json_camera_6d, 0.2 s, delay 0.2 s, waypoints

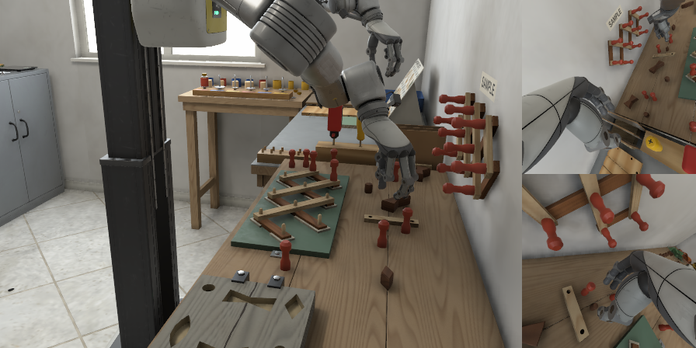R 274 28 985, -1 94 33, 38 31 -87, 42, tips 14 21 134, 26 80 136, 7 79 135, -11 44 71. L 359 -308 1406, 0 94 33, -60 -26 76, 46, tips 13 -20 134, 26 -82 135, 6 -81 135, -11 -43 71. Camera 1275, 0 -95 -33
{"right": {"position": [0.274, 0.028, 0.985], "rotation": [0.924, -0.122, 0.363, 0.383, 0.308, -0.871], "gripper": 0.042, "thumb": [0.014, 0.021, 0.134], "index": [0.026, 0.080, 0.136], "middle": [0.007, 0.079, 0.135], "ring": [-0.011, 0.044, 0.071]}, "left": {"position": [0.359, -0.308, 1.406], "rotation": [-0.804, 0.194, -0.563, -0.595, -0.263, 0.759], "gripper": 0.046, "thumb": [0.013, -0.020, 0.134], "index": [0.026, -0.082, 0.135], "middle": [0.006, -0.081, 0.135], "ring": [-0.011, -0.043, 0.071]}}

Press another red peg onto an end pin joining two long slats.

{"right": {"position": [0.308, 0.043, 0.979], "rotation": [0.929, -0.124, 0.350, 0.371, 0.306, -0.877], "gripper": 0.043, "thumb": [0.014, 0.022, 0.134], "index": [0.026, 0.080, 0.136], "middle": [0.007, 0.080, 0.136], "ring": [-0.011, 0.043, 0.071]}, "left": {"position": [0.359, -0.308, 1.406], "rotation": [-0.803, 0.197, -0.562, -0.596, -0.264, 0.759], "gripper": 0.046, "thumb": [0.013, -0.020, 0.134], "index": [0.026, -0.082, 0.135], "middle": [0.006, -0.081, 0.135], "ring": [-0.011, -0.044, 0.071]}}
